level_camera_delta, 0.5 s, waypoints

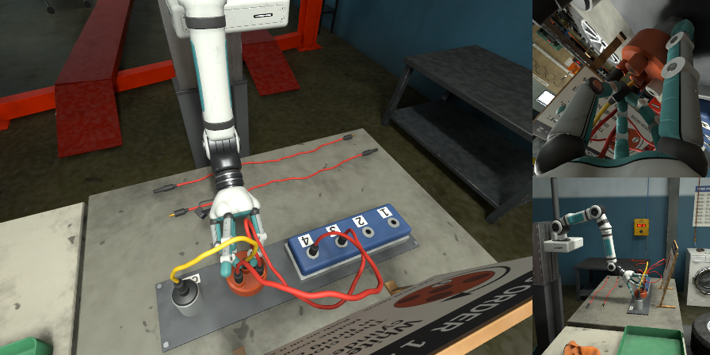R -30 503 220, 24 51 -83, 97 -7 23, 14, tips 0 -15 147, 97 -31 142, 7 13 146, -7 14 147, -100 -32 140. Base. Camera 637, 2 75 66, 100 -2 0

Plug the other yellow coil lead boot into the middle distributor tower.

R499505506500500499486t500513493i502500498m496492496r505489494l500500501 B500500500
